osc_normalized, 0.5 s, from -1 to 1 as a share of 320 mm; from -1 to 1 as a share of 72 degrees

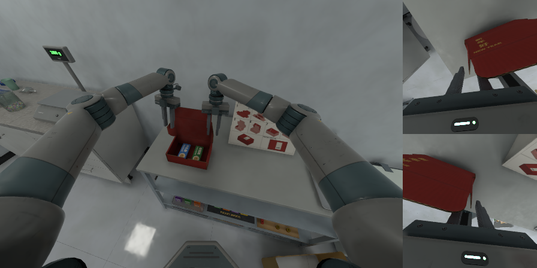R 655 -59 207, -23 5 -97, -5 -100 -3, 35. L 717 187 207, -23 7 -97, -43 -90 4, 35. Base. Head 0 45. Camera 139 1 717, 70 0 -71, 0 -100 0

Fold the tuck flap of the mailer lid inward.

[0.009, 0.002, 0.239, 0.022, -0.079, 0.299, 0.49, -0.094, 0.081, 0.095, -0.118, -0.059, 0.059, 0.46, 0.000, 0.000, 0.000, 0.000, 0.000]
